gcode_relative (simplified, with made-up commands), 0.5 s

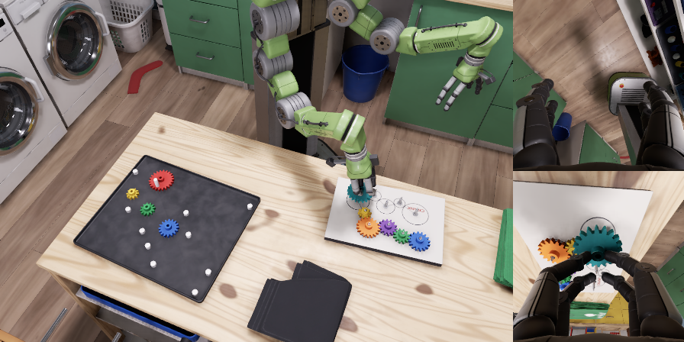R 524 -164 92, 22 24 -95, -72 69 0, 16, tips 18 -16 147, 18 16 147, -18 12 145, -18 -12 145. L 397 350 97, 0 0 -100, 0 -100 0, 126, tips 18 74 147, 18 -74 147, -18 -74 147, -18 74 147. Base. Camera 1037 -808 1148, -55 30 -78, 52 85 -4

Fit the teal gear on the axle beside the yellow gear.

T1 G91 G1 X1.2 Y-0.5 Z-8.7 A0.0 B0.1 C-2.8 S1.1
